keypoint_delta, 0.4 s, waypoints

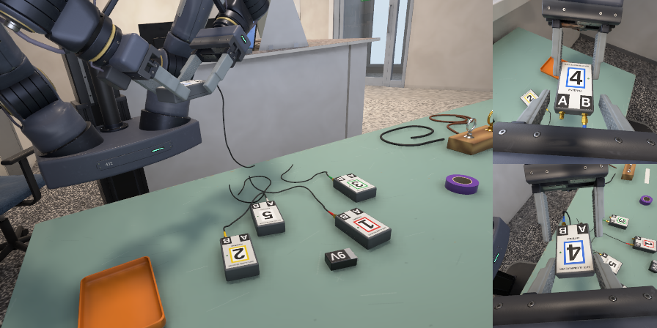R -141 84 539, 50 66 56, 75 0 -66, 54. L -103 82 583, -51 63 -58, -75 0 66, 74. Camera 362, -4 40 92, 100 9 0

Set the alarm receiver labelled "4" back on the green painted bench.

R500500500508499494493499507 L484493482538514482478513535
